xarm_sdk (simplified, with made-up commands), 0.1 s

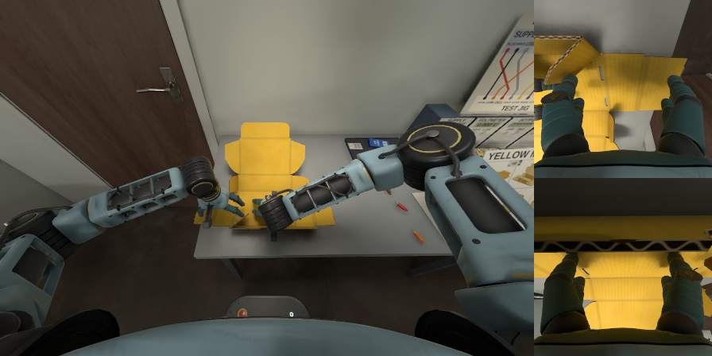R 435 -21 795, 55 0 -84, 0 100 0, 112, tips 18 -66 131, 19 66 131, -19 66 131, -19 -66 131. L 409 151 826, 16 -1 -99, 1 100 0, 112, tips 19 66 131, 19 -67 131, -19 -67 131, -19 66 131. Base. Head 0 52. Camera 126 0 1354, 62 0 -79, 0 -100 0
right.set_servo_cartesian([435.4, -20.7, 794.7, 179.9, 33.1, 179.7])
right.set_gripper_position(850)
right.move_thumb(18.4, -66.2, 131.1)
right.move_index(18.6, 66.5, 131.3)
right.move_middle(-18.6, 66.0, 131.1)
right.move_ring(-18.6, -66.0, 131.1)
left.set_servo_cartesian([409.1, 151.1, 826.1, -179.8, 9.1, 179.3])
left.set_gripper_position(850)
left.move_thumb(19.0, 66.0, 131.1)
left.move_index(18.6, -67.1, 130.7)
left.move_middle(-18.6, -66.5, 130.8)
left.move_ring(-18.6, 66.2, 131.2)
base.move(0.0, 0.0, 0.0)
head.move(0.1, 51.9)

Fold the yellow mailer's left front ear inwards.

right.set_servo_cartesian([435.2, -21.2, 784.1, 179.9, 32.9, 179.8])
right.set_gripper_position(775)
right.move_thumb(21.6, -51.5, 135.8)
right.move_index(18.6, 48.4, 135.9)
right.move_middle(-18.6, 65.7, 131.2)
right.move_ring(-18.6, -65.7, 131.2)
left.set_servo_cartesian([411.5, 163.2, 831.7, -179.8, 8.6, 179.3])
left.move_index(18.6, -67.2, 130.6)
left.move_middle(-18.6, -66.2, 131.1)
left.move_ring(-18.6, 66.4, 131.2)
head.move(0.2, 51.9)
